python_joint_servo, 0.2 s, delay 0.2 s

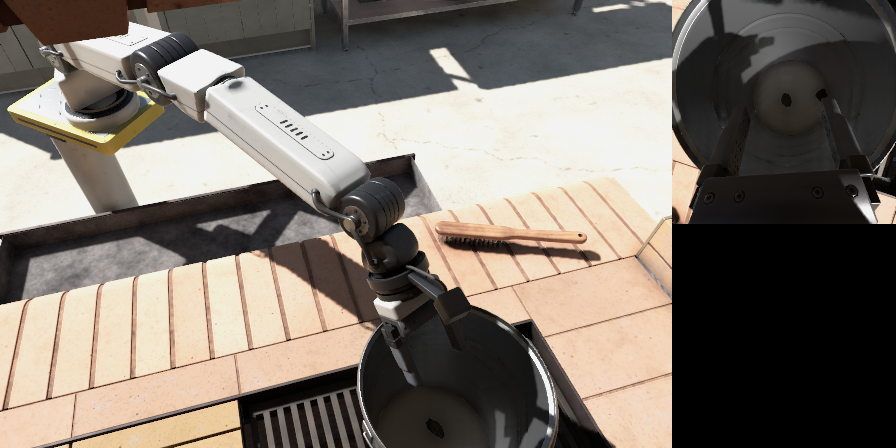R joints 15 74 27 -13 40 19, 851 -231 363, 58 -30 -76, -46 -89 0, 60. Camera 868 -499 879, -31 59 -75, 90 44 -2
arm.servo_j([0.268, 1.286, 0.475, -0.220, 0.692, 0.328])
arm.gripper.move(0.060)

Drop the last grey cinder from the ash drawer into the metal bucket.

arm.servo_j([0.267, 1.178, 0.607, -0.227, 0.670, 0.337])
